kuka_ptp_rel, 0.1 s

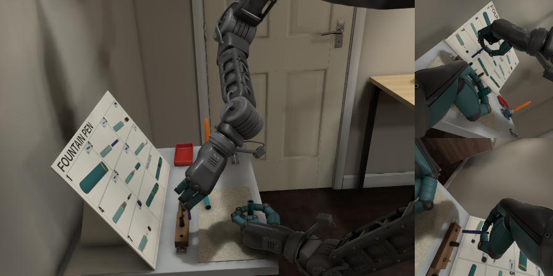R joints 35 27 -100 102 -24 -52 29, 368 30 105, 62 -17 -76, 26 96 0, 0, tips 17 35 106, 19 53 108, 6 44 65, -10 42 58. L joints -19 13 -40 60 -3 53 89, 221 -11 51, 16 -99 0, -99 -16 1, 3, tips 18 -33 107, 18 -58 107, 6 -45 63, -10 -43 56. Torso joints 575. Base. Camera 309 643 559, 0 -90 -44, -100 3 -6

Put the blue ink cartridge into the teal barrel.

R: PTP_REL {A1 -0.98, A2 1.39, A3 -1.04, A4 3.95, A5 -1.43, A6 -2.92, A7 -0.19}
L: PTP_REL {A1 -0.29, A2 0.23, A3 0.03, A4 0.68, A5 0.02, A6 -0.33, A7 -0.01}
L: GRIP(0.0)
L: SET_thumb({thumb_x -0.4, thumb_y -1.1, thumb_z -0.5})
L: SET_index({index_x 0.2, index_y -0.5, index_z 1.1})
SET_torso({t1 -1.7})
